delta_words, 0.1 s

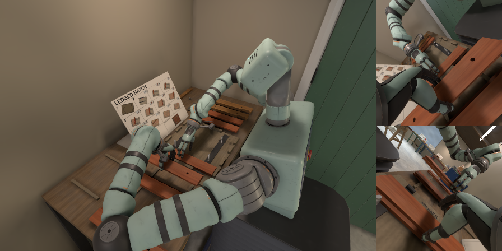R -2 650 662, -13 97 -23, -51 -26 -82, 66, tips 13 0 105, 18 79 105, 3 79 105. L -76 594 540, -5 99 -9, -52 -10 -85, 53, tips 13 -7 105, 17 -72 105, 3 -73 105. Base. Camera 713, 1 60 80, 100 -1 0

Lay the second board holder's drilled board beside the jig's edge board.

R right 2 up 6 away 16 tipaway 2 cw 4 open 3t500498500i500502500m500502500 L up 1 tipaway 0 close 15t501478497i500514499m500509499 B500500500
